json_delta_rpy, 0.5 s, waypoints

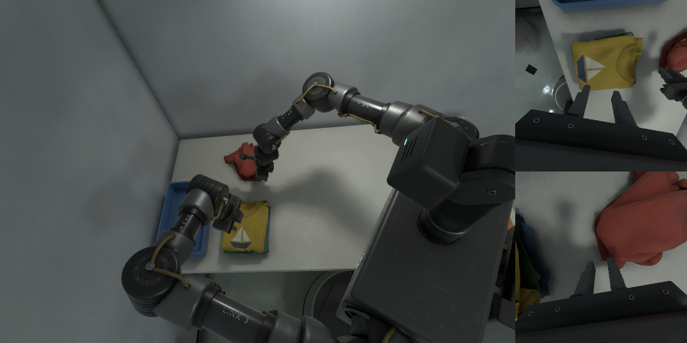R 623 -194 51, 29 2 -96, 49 -86 13, 23. L 524 69 212, 3 -16 -99, 20 -97 17, 40. Base. Camera 152 286 1074, 40 -40 -83, -83 -53 -14

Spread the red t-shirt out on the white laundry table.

{"right": {"position": {"x": 11.8, "y": -2.8, "z": -37.7}, "rotation": {"roll": 0.0, "pitch": -0.1, "yaw": 0.0}}, "left": {"position": {"x": -0.2, "y": 0.3, "z": 0.3}}, "base": {"forward": -0.2, "left": 0.0, "turn_left": 0.0}}
